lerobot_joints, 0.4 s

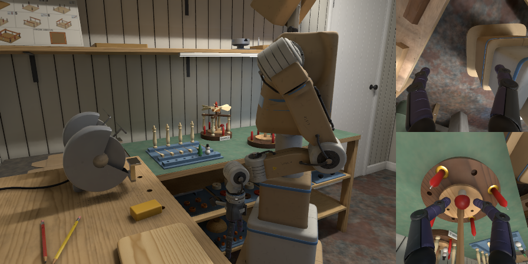R joints 93 116 -120 98 -53 2 -29, 139 -618 861, 20 5 -98, -18 98 1, 45, tips 0 -31 146, 0 30 147. L joints -34 -8 1 114 30 -78 55, 129 290 705, 0 0 -100, 0 -100 0, 126, tips 0 75 146, 0 -74 147. Torso joints 560. Base. Camera -61 1033 1263, 38 -89 -24, -92 -39 -1
{"right_j1.pos": 93.1, "right_j2.pos": 115.7, "right_j3.pos": -119.8, "right_j4.pos": 97.9, "right_j5.pos": -53.0, "right_j6.pos": 1.6, "right_j7.pos": -29.3, "right_grip.pos": 35, "right_thumb_x.pos": 0.0, "right_thumb_y.pos": -30.9, "right_thumb_z.pos": 146.1, "right_index_x.pos": 0.0, "right_index_y.pos": 30.2, "right_index_z.pos": 146.5, "left_j1.pos": -33.5, "left_j2.pos": -8.1, "left_j3.pos": 1.3, "left_j4.pos": 113.9, "left_j5.pos": 29.9, "left_j6.pos": -77.9, "left_j7.pos": 55.0, "left_grip.pos": 100, "left_thumb_x.pos": 0.0, "left_thumb_y.pos": 74.6, "left_thumb_z.pos": 146.0, "left_index_x.pos": 0.0, "left_index_y.pos": -74.1, "left_index_z.pos": 146.5, "t1.pos": 559.8, "forward.pos": 0.0, "left.pos": 0.0, "turn_left.pos": 0.0}

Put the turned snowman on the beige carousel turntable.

{"right_j1.pos": 90.4, "right_j2.pos": 115.9, "right_j3.pos": -109.2, "right_j4.pos": 100.2, "right_j5.pos": -60.9, "right_j6.pos": 2.8, "right_j7.pos": -26.9, "right_grip.pos": 35, "right_thumb_x.pos": 0.0, "right_thumb_y.pos": -30.6, "right_thumb_z.pos": 146.1, "right_index_x.pos": 0.0, "right_index_y.pos": 31.0, "right_index_z.pos": 146.5, "left_j1.pos": -33.5, "left_j2.pos": -8.1, "left_j3.pos": 1.3, "left_j4.pos": 113.9, "left_j5.pos": 29.9, "left_j6.pos": -77.9, "left_j7.pos": 55.0, "left_grip.pos": 100, "left_thumb_x.pos": 0.0, "left_thumb_y.pos": 74.6, "left_thumb_z.pos": 146.0, "left_index_x.pos": 0.0, "left_index_y.pos": -74.1, "left_index_z.pos": 146.5, "t1.pos": 559.8, "forward.pos": 0.0, "left.pos": 0.0, "turn_left.pos": 0.0}
